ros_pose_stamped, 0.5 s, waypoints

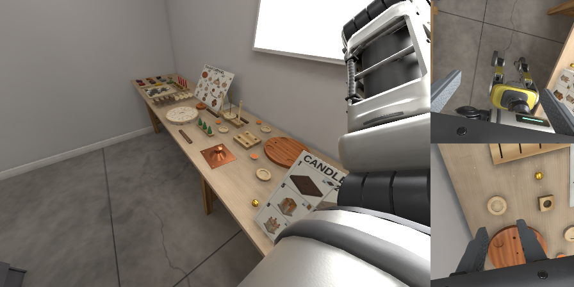R 113 -708 1082, 1 0 -100, 0 100 0, 40. L 304 152 1415, 0 0 -100, 0 -100 0, 110. Base. Head -35 40. Camera 108 -49 1372, 63 -44 -64, -57 -82 0
right_pose: {position: {x: 0.1125, y: -0.7082, z: 1.0825}, orientation: {x: 0.000, y: 1.000, z: -0.001, w: 0.003}}
right_gripper: {position: 0.0403}
left_pose: {position: {x: 0.3039, y: 0.1522, z: 1.4145}, orientation: {x: -1.000, y: 0.000, z: 0.000, w: 0.000}}
left_gripper: {position: 0.1100}
base: {forward: 0.0000, left: 0.0000, turn_left: 0.000}
head: {pan: -0.609, tilt: 0.696}

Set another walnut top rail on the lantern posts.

right_pose: {position: {x: 0.1135, y: -0.7082, z: 1.0824}, orientation: {x: 0.000, y: 1.000, z: 0.000, w: 0.003}}
left_pose: {position: {x: 0.3052, y: 0.1523, z: 1.4141}, orientation: {x: -1.000, y: 0.000, z: 0.001, w: 0.000}}
base: {forward: 0.1486, left: -0.0001, turn_left: -0.001}
head: {pan: -0.608, tilt: 0.696}
